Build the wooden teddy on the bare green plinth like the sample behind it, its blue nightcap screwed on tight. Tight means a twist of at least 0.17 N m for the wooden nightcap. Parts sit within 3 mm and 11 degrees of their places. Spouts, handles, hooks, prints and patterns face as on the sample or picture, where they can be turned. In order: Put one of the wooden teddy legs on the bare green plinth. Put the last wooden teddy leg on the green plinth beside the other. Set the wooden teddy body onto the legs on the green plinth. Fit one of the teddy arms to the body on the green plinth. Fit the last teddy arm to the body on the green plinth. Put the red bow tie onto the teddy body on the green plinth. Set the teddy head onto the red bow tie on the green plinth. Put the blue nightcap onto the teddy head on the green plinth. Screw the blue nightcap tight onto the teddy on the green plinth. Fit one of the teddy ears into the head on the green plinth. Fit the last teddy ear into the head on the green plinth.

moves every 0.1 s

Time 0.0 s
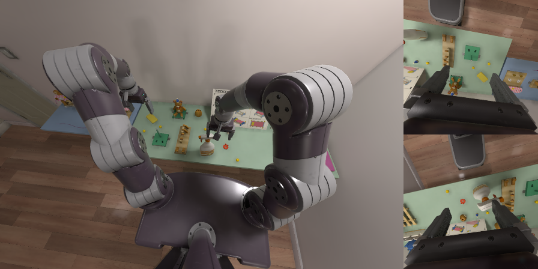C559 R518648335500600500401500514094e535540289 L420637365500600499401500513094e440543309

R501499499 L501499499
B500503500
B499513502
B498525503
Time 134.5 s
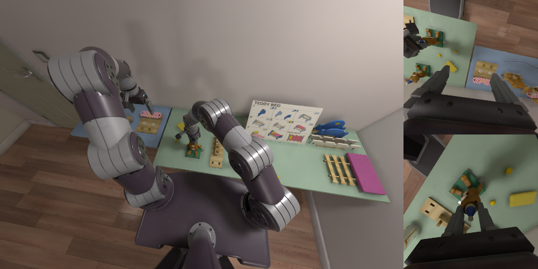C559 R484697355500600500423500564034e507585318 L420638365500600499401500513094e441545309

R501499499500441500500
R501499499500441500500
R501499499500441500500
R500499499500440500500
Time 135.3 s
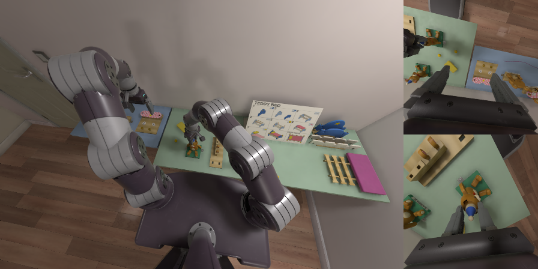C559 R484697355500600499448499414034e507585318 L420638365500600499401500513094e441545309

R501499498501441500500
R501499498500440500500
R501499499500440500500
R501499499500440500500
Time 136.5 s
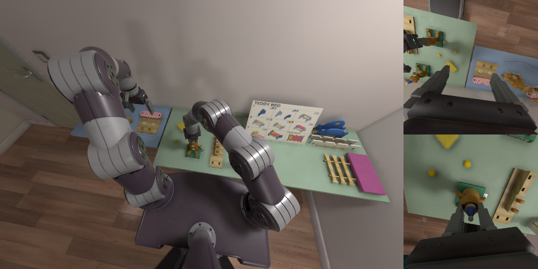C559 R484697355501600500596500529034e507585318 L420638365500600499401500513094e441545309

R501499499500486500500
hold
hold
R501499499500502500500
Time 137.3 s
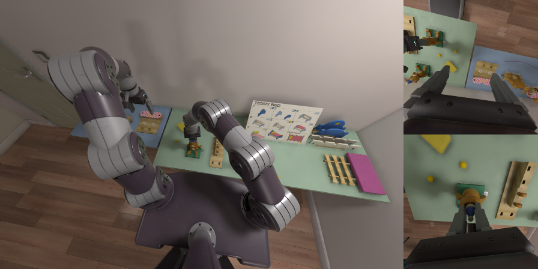C559 R484697355501600500600499501023e507585318 L420638365500600499401500513094e441545309

R501499499500556501500e499498503 Le500502501
R501499499500558500500
R501499499500560500500
R501499499500561500500
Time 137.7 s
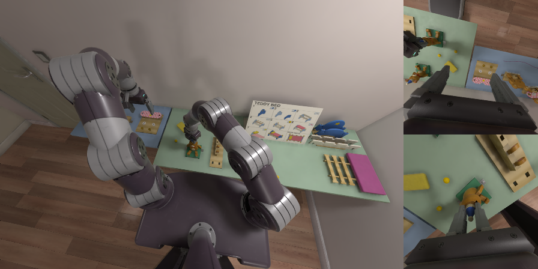C559 R484697355500600500567500426023e507585319 L420638365500600499401500513094e441546309

R500499499500561500500
R500499499500560500500
R500499499500560501500
R500499499500561501500
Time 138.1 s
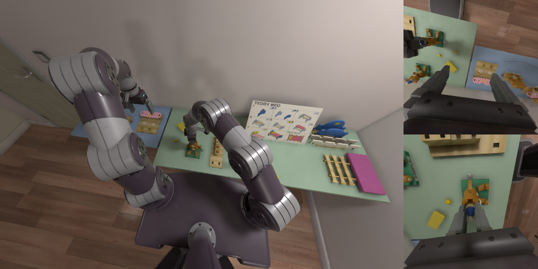C559 R484697355500600500486500401023e507585319 L420638365500600499401500513094e441546309

R500499499500560501500
R500499499500559500500
R500499499500561500500
R500499499500560501500
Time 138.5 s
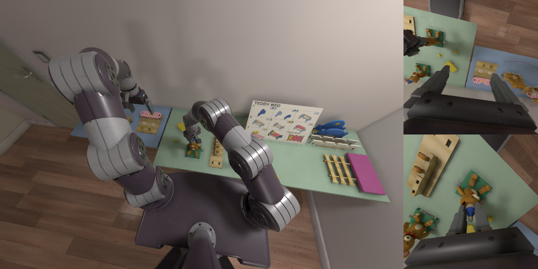C559 R484698355500600500415500447023e507585318 L420638365500600499401500513094e441546309

R501499499500560501500
R501499499500560501500
R501500500500561501500
R501500500500560501500
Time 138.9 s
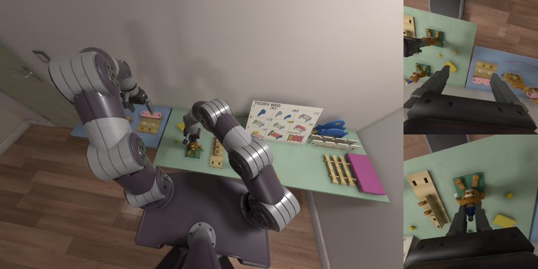C559 R484698355500600500405500530023e507585319 L420638365500600499401500513094e441546309

R501500500500560501500
R501500499500560501500
R501500499500561500500
R501500499501559500500
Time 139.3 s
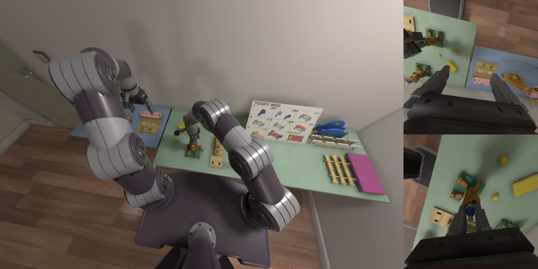C559 R484698355500600500462500592023e507585318 L421638365500600499401500513094e441546309

R501500499501558500500
R501500499500554500500
R501500499500541501500
R501500499500527500500
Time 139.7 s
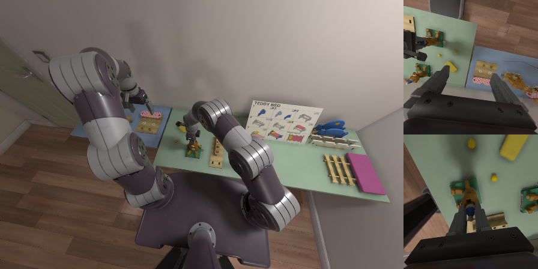C559 R484698355500600500528500596023e507585318 L420638365500600499401500513094e441546309

R501500499500514500500
hold
hold
R501500499501502500500
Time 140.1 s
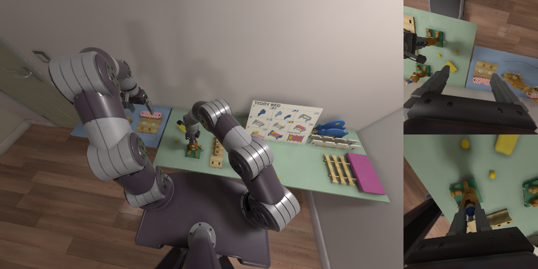C559 R484698355500600500536500593022e507585318 L420638365500600499401500513094e441546309

R501500499501505500500
R501500499500509500500
R501499499500512500500
R501499499500511500500
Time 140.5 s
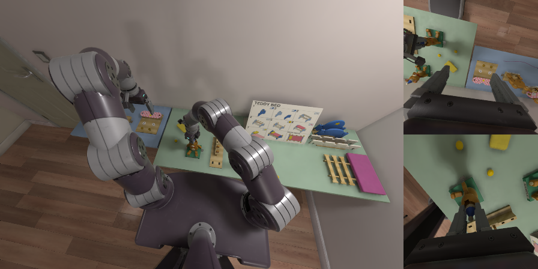C559 R484698355500600500548500588022e507585318 L420638365500600499401500513094e441546309

R501499499500508500500
R501499499500505500500
hold
hold
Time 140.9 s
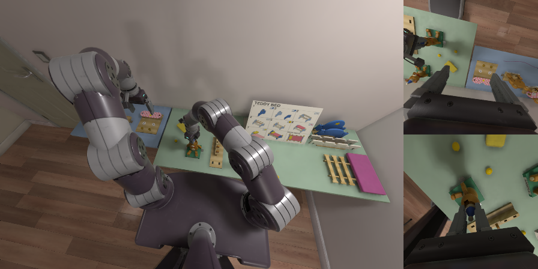C559 R484698355500600500553500585022e507585318 L420638365500600499401500513094e441546309

R501499499500503500500
R501499499500505500500
R501499499500509500500
R501499499500511500500
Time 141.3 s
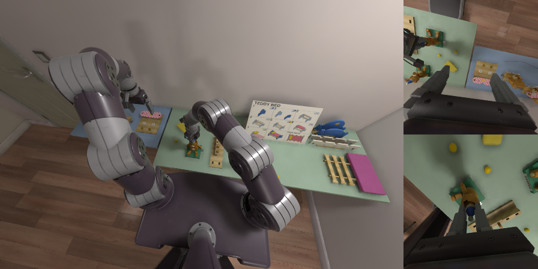C559 R484698355500600500559500580022e507585318 L420638365500600499401500513094e441546309

R501499499500511500500
R501499499500508500500
hold
hold
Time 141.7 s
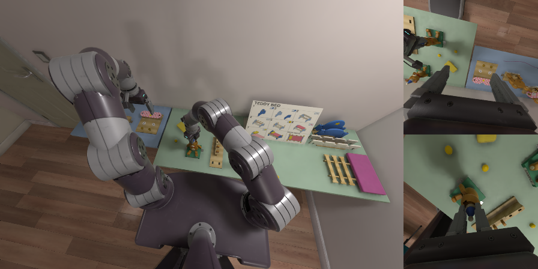C559 R484698355500600500566500575022e507585318 L420638365500600499401500513094e441546309

R501499499501502500517
hold
R501499499500501500500
hold
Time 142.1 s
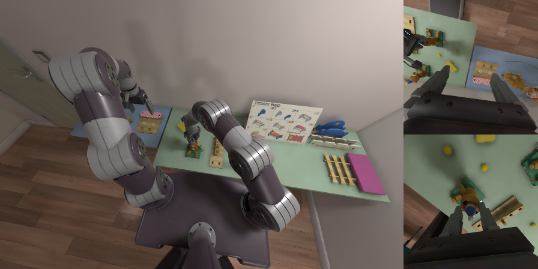C559 R484698355500600500567500574039e507585318 L420638365500600499401500513094e441546309

hold
R501494499
R501488499
R503479498500498500500
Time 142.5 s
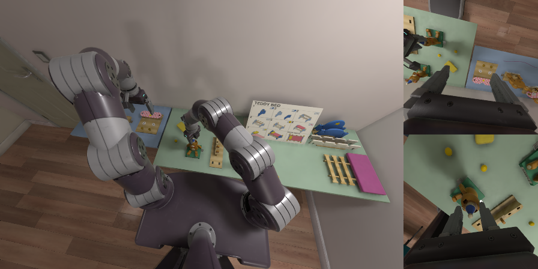C559 R484695355500600500567500574039e508584318 L420638365500600499401500513094e441546309

R507474497500496500500
R517475495500490500500
R527483492500483500487
R536497490500476500500
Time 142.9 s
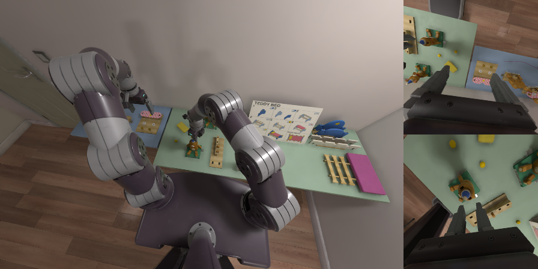C559 R492686353500600500552500585026e512574315 L421638365500600499401500513094e441546309

R542510488500472500500
R543520488500474499500
R541526489500479499500
R540530489500487499500
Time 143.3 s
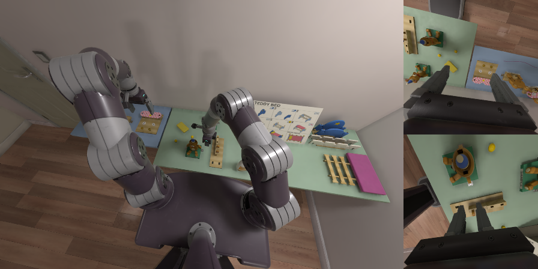C559 R509695348500600500520500598026e520575318 L420638365500600499401500513094e441546309

R540530489500493500500e517516517 Le500501501
R537528489
R534525490
R525518493
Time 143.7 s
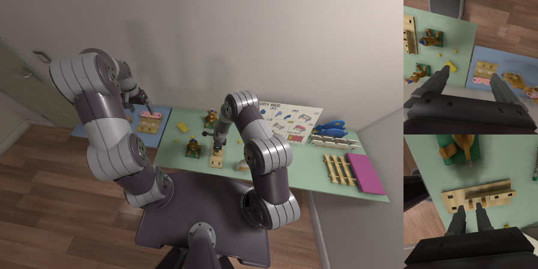C559 R523707344500600500516500599026e528582324 L420639365500600499401500513094e441546308

R517512494
R508507497
R503505498
hold
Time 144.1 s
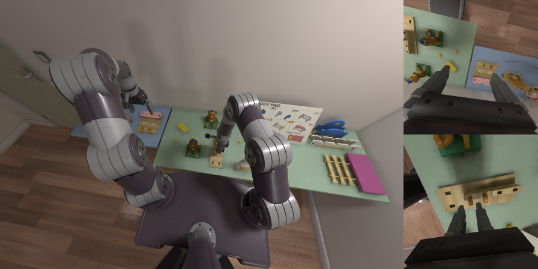C559 R526710343500600500517500599026e530585326 L420639365500600499401500513094e441546309

hold
hold
R500503500
R500507500
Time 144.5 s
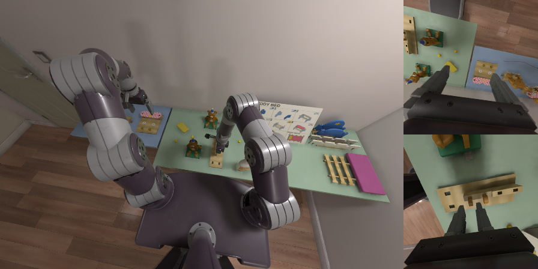C559 R526711344500600500517500599026e530586326 L420639365500600499401500513094e441546309

R500512500
R501514500
R501512500
R501508499
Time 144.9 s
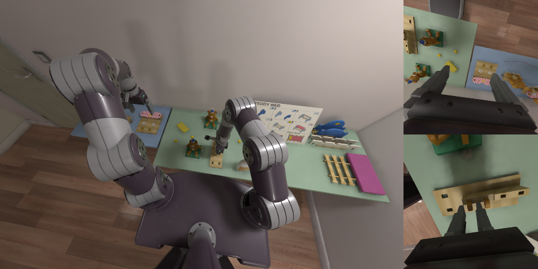C559 R526717344500600500517500599026e530591328 L420639365500600499401500513094e441546308

hold
hold
R501499499500500500474
hold
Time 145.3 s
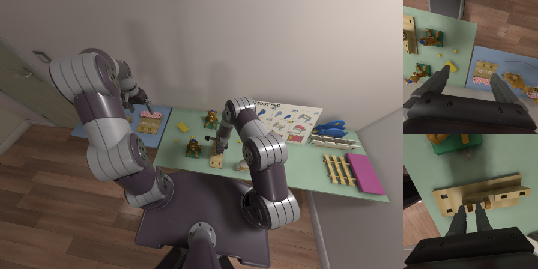C559 R526717344500600500517500599010e530592328 L420639365500600499401500513094e441546309

hold
hold
R500499499
R500496499
R500491499
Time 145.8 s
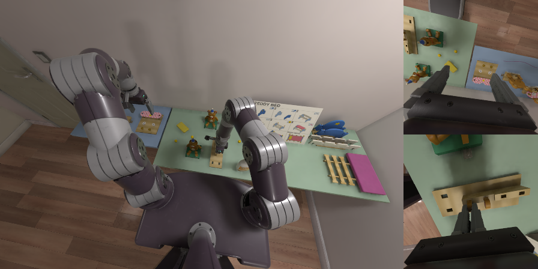C559 R526716344500600500517500599009e529591328 L420639365500600499401500513094e441546309

R497484500
R493478501
R484474504
R475471507
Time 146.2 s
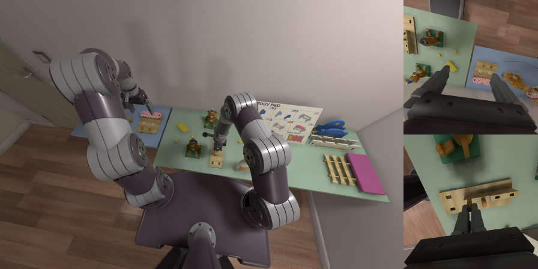C559 R521707345500600500517500599009e528584325 L420639365500600499401500513094e441546309

R467470509
R462471511
R462473511
R466475510
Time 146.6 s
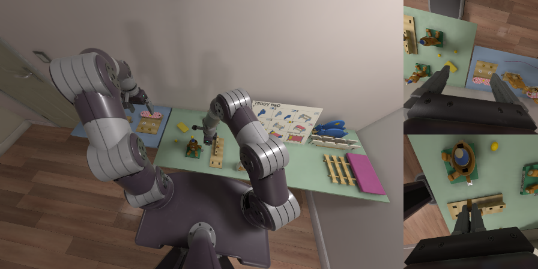C559 R506696350501600500517500599009e520577320 L420639365500600499401500513094e441546309

R475481507
R484487504
R493494501
hold
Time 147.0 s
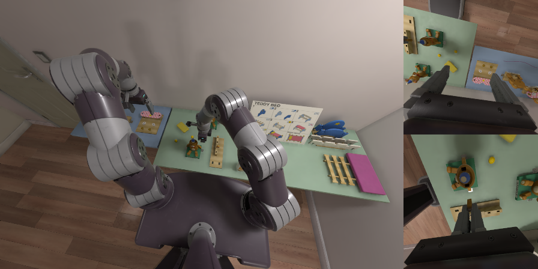C559 R500691352500600500517500599009e517575318 L420639365500600499401500513094e441546309

hold
hold
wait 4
R499499500
R496500500
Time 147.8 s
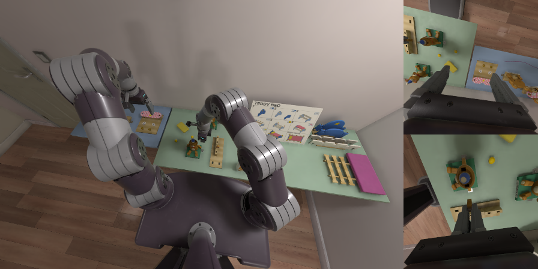C559 R500691352500600500517500599009e516575318 L420639365500600499401500513094e441546309

R491500500500500499500
R487501501500500498500
R486501501
R486501501500500499500
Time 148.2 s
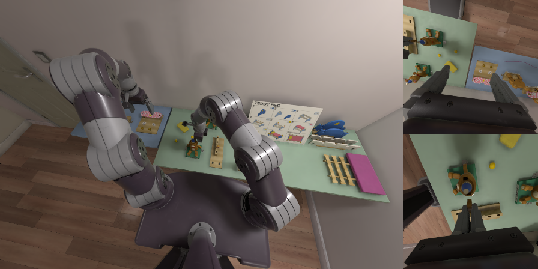C559 R494692353502600500517500599009e513577318 L420639365500600499401500513094e441546309

R490500501
R494500501
R498501499
R499502499
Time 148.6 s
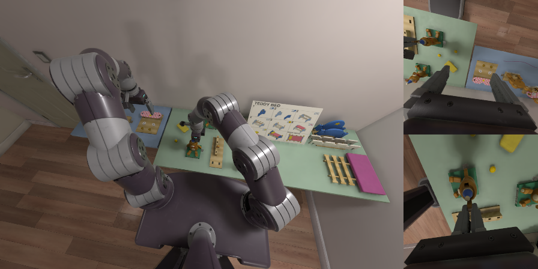C559 R492693353503600499517500599009e511579318 L420639365500600499401500513094e441546309

R500503499
R501504499
R501504498
R501503499
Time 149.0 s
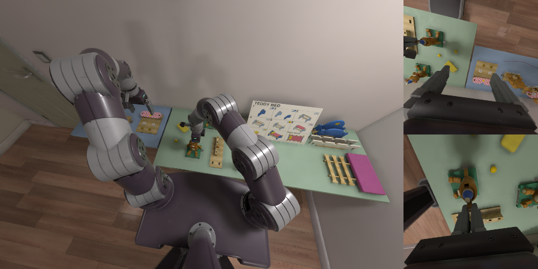C559 R491695353503600500517500599009e511580318 L420639365500600499401500513094e441546309

R501501499
R501500499
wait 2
R501501499
R501504499
R501507499
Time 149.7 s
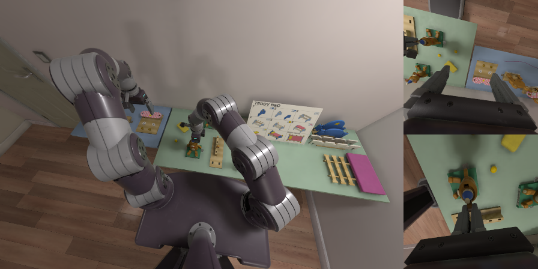C559 R492696354503600499517500599009e511581319 L420639365500600499401500513094e441546309

R501509499
R501508499
R501505499
hold
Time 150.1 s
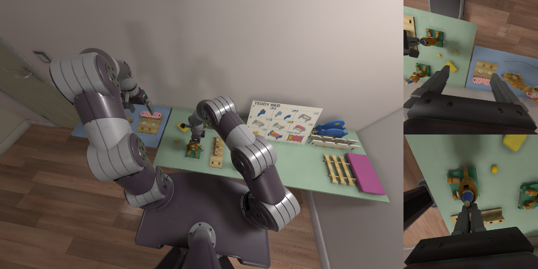C559 R491698354502600500517500599009e510583320 L420639365500600499401500513094e441546309

R501504499500500499517
hold
hold
hold
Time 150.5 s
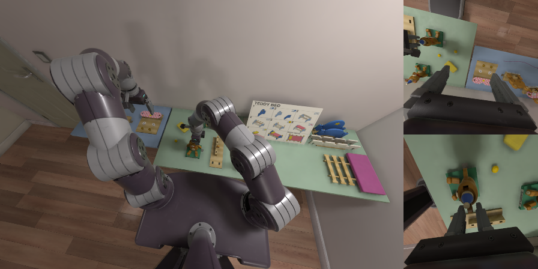C559 R492699353503600499517500599026e510584319 L420639365500600499401500513094e441546309

hold
R503493498
R506488498
R515484499501500501500
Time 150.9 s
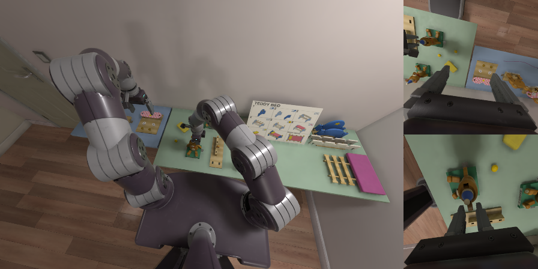C559 R493697353503600500517500599026e511582319 L420639365500600499401500513094e441546309

R525484499501500502500
R535492499500500502500
R542504499
R545517500500500501500
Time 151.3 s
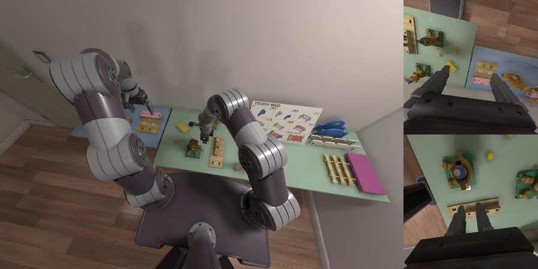C559 R506694353501600500516500599026e519577320 L420639365500600499401500513094e441546309

R545526500
R543529499
R538527499
R529520499
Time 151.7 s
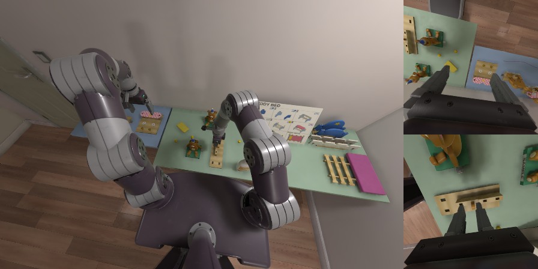C559 R523705353500600500516500599026e529584326 L420639365500600499401500513094e441546308

R519513499
R510508499
R504505500
hold
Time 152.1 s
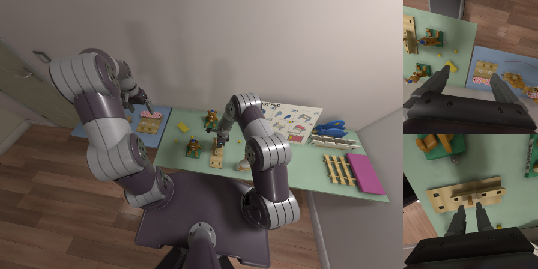C559 R528710353500600500516500599026e533587328 L420639365500600499401500513094e441546309

R500500499
hold
hold
R501503499
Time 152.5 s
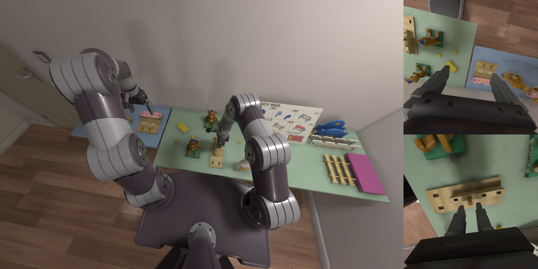C559 R528710353500600500516500599026e532587328 L420639365500600499401500513094e441546309

R501508499
R500513499
R500515499
R500513499
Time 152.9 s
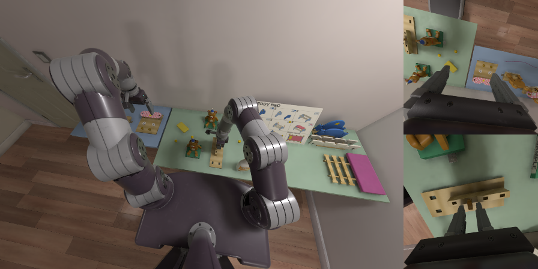C559 R528716353500600500516500599026e532592329 L420639365500600499401500513094e441546308

R501508499500500500474
R501503499
hold
hold
hold
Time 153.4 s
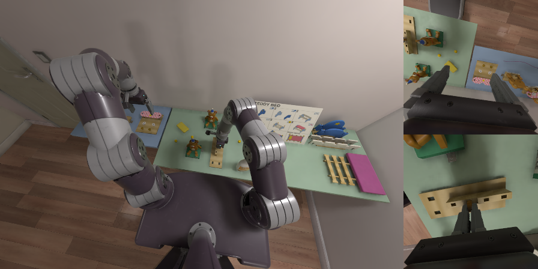C559 R528717353500600500516500599009e532594330 L420639365500600499401500513094e441546309

R501495499
R500490499500499500500
R499482500500496500500
R496476502500491500500
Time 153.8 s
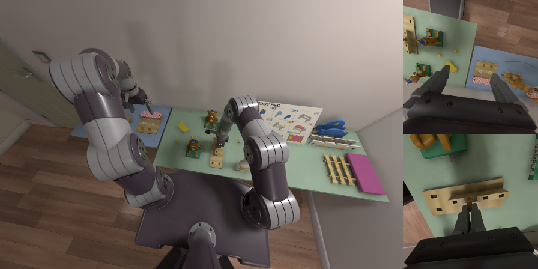C559 R527712353500600500512500599009e532591329 L420639365500600499401500513094e441546308

R490472505500482500500
R484470509500473500500
R481470511500466500500
R480471511500463500500
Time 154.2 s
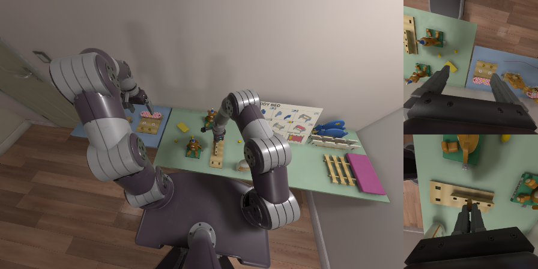C559 R520700358500600501472500596009e529582326 L420639365500600499401500513094e441546309

R480472512500462500500
R480472511499462500500
R479471512500463500500
R479471512500462500500
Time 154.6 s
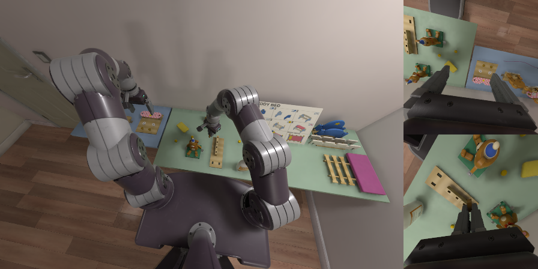C559 R511688363500600501426500567009e525576323 L420639365500600499401500513094e441546308

R479473511500462500500
R477475510500462500500
R473482507500463500500
R469489505500462500500
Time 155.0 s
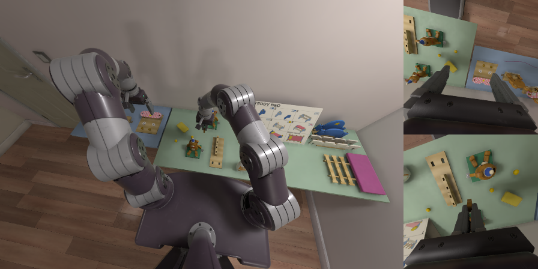C559 R501680367500600500402500517009e521574321 L420639365500600499401500513094e441546309

R466495503500462500500
R465498503500463501500
R463499502500462501500
R464500501500462500500
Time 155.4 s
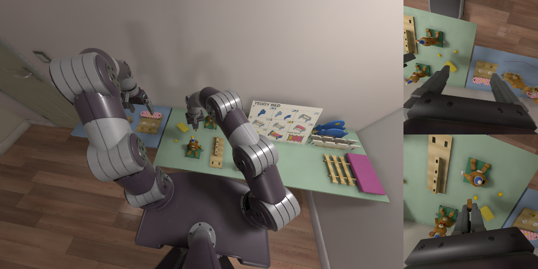C559 R485679369500600500407500463009e513579320 L420639365500600499401500513094e441546308

R466502498500462500500
R470506494500463501500
R474512487501462501500
R480518481501462501500
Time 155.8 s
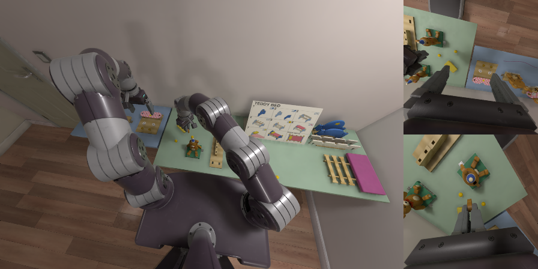C559 R473683366500600500440500420009e506585319 L421639365500600499401500513094e441546308

R484521478500464500500
R486520479500466500500
R490515483500474500500
R495510489500483501500
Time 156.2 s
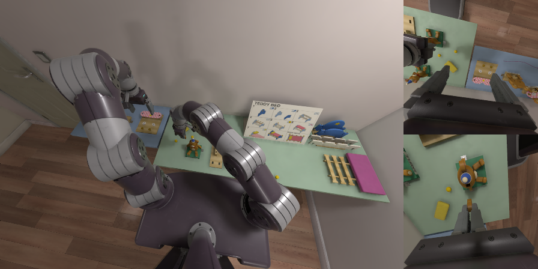C559 R468691358500600500479500402009e501588316 L421639365500600499401500513094e441546309

R498505494500492501500
R500501497
hold
hold
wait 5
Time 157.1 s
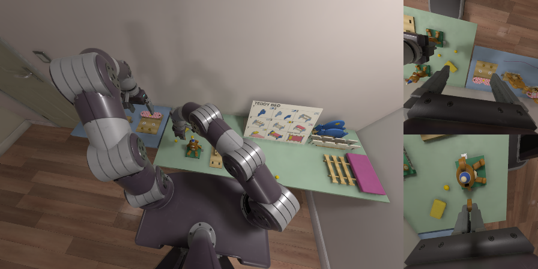C559 R467692358500600500484500401009e500589316 L421639365500600499401500513094e441546309

R503499499
R506499498
R511500497500500501500
R514500497
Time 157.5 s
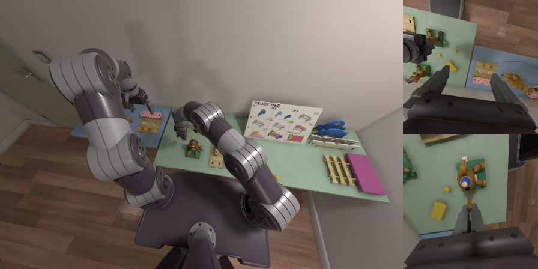C559 R470692357499600500484499401009e502588316 L421639365500600499401500513094e441546309

R516500497500500502500
R516500497
R512500497500500501500
R508500498
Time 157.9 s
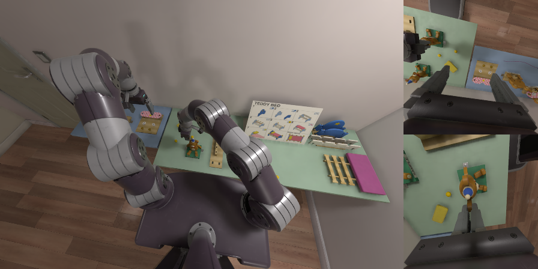C559 R475692356497600500483499401009e505585317 L420639365500600499401500513094e441546309

R504501498
R502501499
R501503499
R501504499
